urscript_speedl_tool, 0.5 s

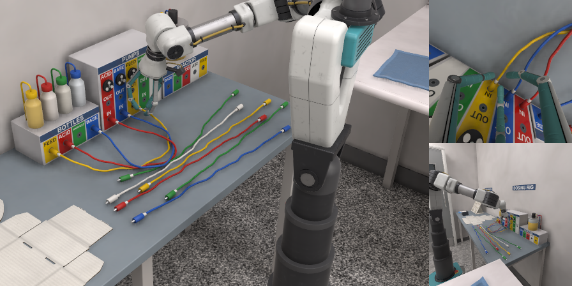R -188 965 1641, -22 96 16, -56 1 -83, 28, tips 0 -21 200, 18 10 200, -17 10 200. Base. Camera 1795, 2 55 83, 100 -3 0

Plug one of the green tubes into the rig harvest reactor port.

speedl(in_tool([0.053, -0.096, -0.039, 0.02, 0.13, 0.64]), a=5)
rq_move(214)
set_thumb([0.000, 0.000, 0.000])
set_index([0.000, 0.000, 0.000])
set_middle([0.000, 0.000, 0.000])
set_base([0.000, 0.000, 0.000])
